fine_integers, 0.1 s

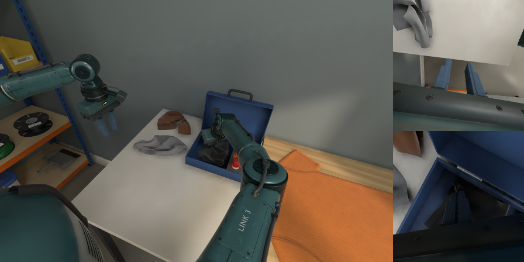R 685 -99 27, 35 30 -89, 66 -75 0, 2. L 444 191 185, 0 -9 -100, -99 11 -1, 26. Base. Camera 78 -235 605, 73 24 -64, 35 -93 5
68516,-9878,2691,-27124,-10259,-6707,195,44386,19115,18506,20591,-22906,948,2587,0,0,0

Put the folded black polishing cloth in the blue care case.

68612,-9897,2582,-27132,-10254,-6726,340,44381,19123,18499,20590,-22904,949,2587,-14,16,0
